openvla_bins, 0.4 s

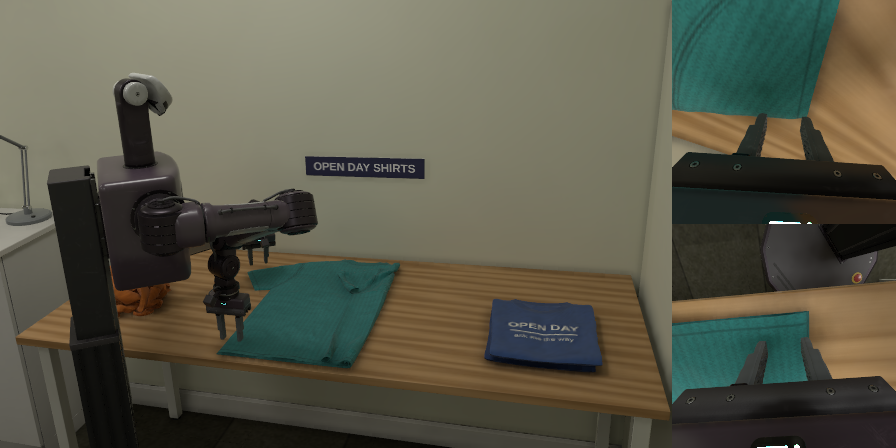R -284 303 1857, 4 94 33, -96 -5 27, 40. L -265 123 2326, -5 78 62, -96 13 -24, 40. Base. Camera 938, -5 -94 -33

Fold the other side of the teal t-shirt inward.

129 142 133 128 128 128 92 129 147 136 122 127 126 92 128 128 128
